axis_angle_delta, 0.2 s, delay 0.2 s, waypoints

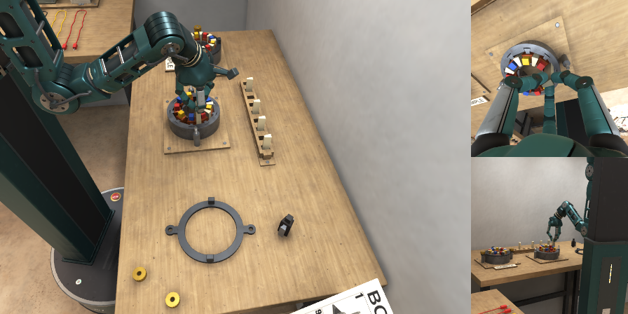R 360 129 127, -1 3 -100, -56 -83 -2, 7, tips 0 -12 152, 10 6 151, -10 6 151. Base. Camera 510 -456 665, -4 62 -78, 99 13 5

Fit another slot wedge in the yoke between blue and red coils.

position: -0.4 0.6 -0.2; gripper: 0.0; thumb: 0.0 1.2 -0.6; index: -1.0 -0.6 -0.6; middle: 1.4 -1.2 -1.0
